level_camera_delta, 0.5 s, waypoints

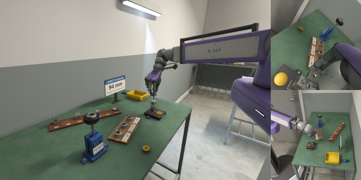R 109 263 704, -2 100 0, -59 -2 -81, 19, tips 15 29 122, 23 63 123, 7 63 123, -8 29 64, -17 31 56. Base. Camera 400, 0 33 94, 100 -1 0

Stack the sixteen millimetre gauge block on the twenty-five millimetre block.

R500527500500500500485t502520492i499490497m499490496r499500498l501500501
